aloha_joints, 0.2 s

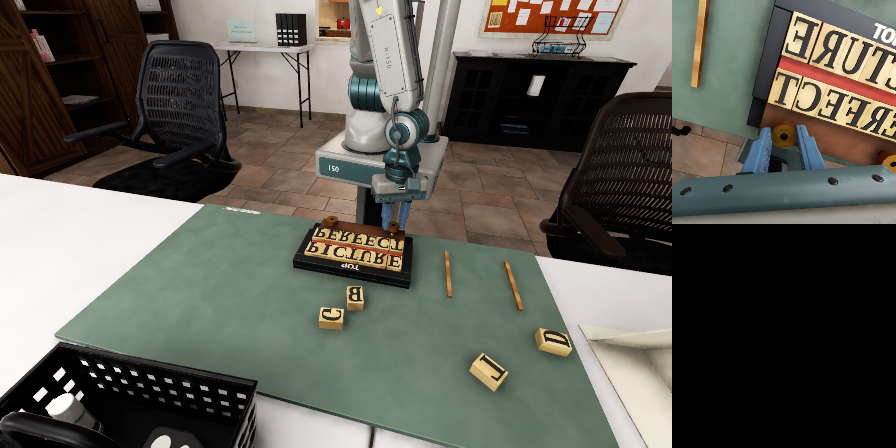R joints -2 31 31 141 -52 19 -132, 334 160 70, 0 1 -100, 53 -85 0, 29. Torso joints 494. Base. Camera 927 263 476, -75 -32 -57, -40 92 1
[-0.032, 0.533, 0.549, 2.461, -0.915, 0.336, -2.301, 0.26, 0.494, 0.000, 0.000, 0.000]

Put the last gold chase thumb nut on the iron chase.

[-0.057, 0.545, 0.520, 2.460, -0.940, 0.321, -2.276, 0.01, 0.494, 0.000, 0.000, 0.000]
